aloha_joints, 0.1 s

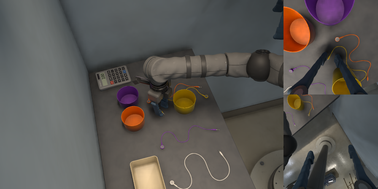R joints 111 19 -93 107 -103 107 -155, 415 -1 296, 0 0 -100, 48 -88 0, 124. L joints 64 -13 67 61 83 112 111, 635 391 15, 0 0 -100, 18 -98 0, 27. Camera 183 856 1032, 45 -37 -81, -74 -66 -11
[1.126, -0.233, 1.175, 1.073, 1.449, 1.948, 1.938, 0.22, 1.944, 0.334, -1.617, 1.875, -1.806, 1.867, -2.705, 1.00]

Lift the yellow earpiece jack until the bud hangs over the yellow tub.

[1.122, -0.232, 1.176, 1.074, 1.455, 1.941, 1.941, 0.05, 1.944, 0.334, -1.617, 1.876, -1.806, 1.867, -2.705, 1.00]
